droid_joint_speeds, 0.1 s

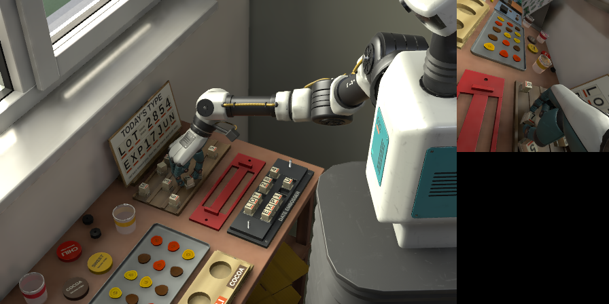R joints 8 39 70 69 -58 -57, 423 -457 37, 0 0 -100, 83 55 0, 15, tips 15 26 124, 16 68 125, 6 43 74, -10 40 66, -22 39 59. Torso joints 411. Base. Camera 333 821 1275, -1 -74 -67, -100 2 -1

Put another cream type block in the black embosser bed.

[0.03, -0.02, -0.06, -0.01, 0.00, -0.04, 0.89, 0.007, 0.032, 0.000, 0.001, -0.047, 0.001, 0.000, 0.000, 0.000, 0.000, 0.000, 0.000, 0.000, 0.000, 0.000, 0.000, 0.000, 0.000, 0.00]
